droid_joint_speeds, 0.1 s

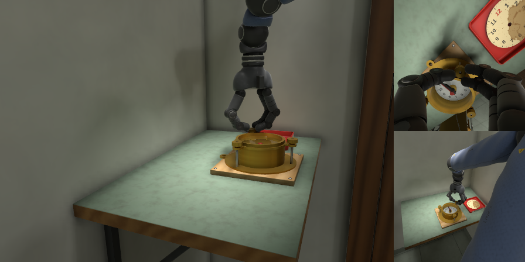R joints 136 12 -136 103 -47 36 -93, 758 -33 82, 0 0 -100, -2 -100 0, 14, tips 0 -19 158, 15 20 160, -15 14 161. Torso joints 449. Base. Camera 41 374 279, 92 -31 -23, -33 -94 -3

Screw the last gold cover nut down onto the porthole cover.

[-0.12, 0.10, 0.21, -0.02, -0.26, -0.09, 1.78, 1.00, 0.000, 0.000, 0.000, 0.000, 0.000, 0.000, 0.000, 0.000, 0.000, 0.006, 0.000, 0.000, 0.00]
